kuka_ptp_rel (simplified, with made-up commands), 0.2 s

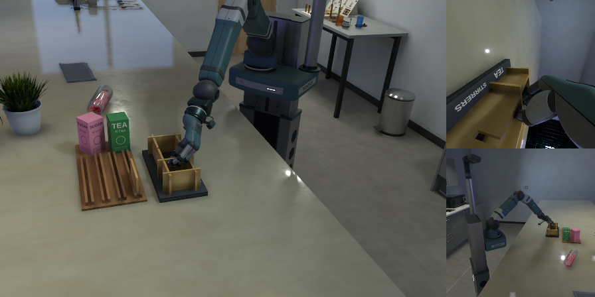R joints -9 46 92 -15 -56, 771 94 1066, 57 -42 -71, 63 77 5, 0, tips 15 40 124, 24 55 125, 6 56 125. Torso joints 763. Base. Camera 1646 756 1712, -76 -43 -48, -52 85 5

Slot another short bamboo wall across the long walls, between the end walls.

PTP_REL {A1 0.00, A2 -0.14, A3 0.03, A4 0.11, A5 0.00}
GRIP(0.0)
SET_thumb({thumb_x -2.7, thumb_y -20.4, thumb_z 7.7})
SET_index({index_x 2.2, index_y 11.5, index_z 3.7})
SET_middle({middle_x 0.6, middle_y 11.6, middle_z 4.7})
